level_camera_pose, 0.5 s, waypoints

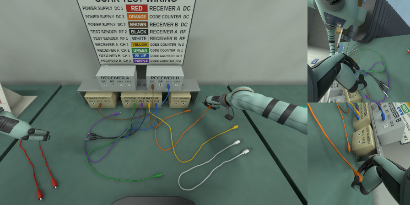R 310 500 429, 22 94 25, -74 0 67, 2, tips 15 28 90, 16 47 92, 6 37 54. L -352 352 182, 12 94 32, -94 0 34, 8, tips 15 -25 90, 14 -55 92, 5 -36 62. Base. Head 0 39. Camera 553, 0 73 68, 100 0 0
R578625357522594525426500567002t500500500i500500500m500500500 L412588295512594532406500534008t500500500i500500500m500500500 B500500500 E500500

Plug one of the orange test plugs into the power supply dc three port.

R557610344512596525410500543000t503519488i504481486m500501498 L412588295512594532406500534009m500499500
